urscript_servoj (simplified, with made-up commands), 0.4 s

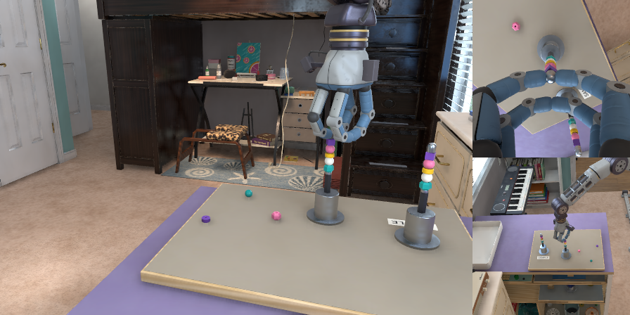R joints 0 68 52 0 60 -28, 945 -7 168, 0 0 -100, 89 46 0, 7, tips 18 -12 130, 18 12 130, -18 6 130, -18 -5 130. Torso joints 551. Base. Camera 631 -570 334, 22 93 -30, 97 -23 0
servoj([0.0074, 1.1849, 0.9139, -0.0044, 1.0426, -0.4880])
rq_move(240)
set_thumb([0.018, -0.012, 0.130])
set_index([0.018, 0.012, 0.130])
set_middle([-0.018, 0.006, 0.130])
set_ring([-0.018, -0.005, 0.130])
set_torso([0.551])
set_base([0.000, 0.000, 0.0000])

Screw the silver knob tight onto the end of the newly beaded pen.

servoj([0.0088, 1.1370, 1.0188, -0.0041, 0.9871, 0.4625])
rq_move(255)
set_thumb([0.018, -0.007, 0.127])
set_index([0.018, 0.004, 0.126])
set_middle([-0.018, -0.002, 0.125])
set_ring([-0.018, 0.002, 0.126])
set_base([0.000, 0.000, 0.0002])
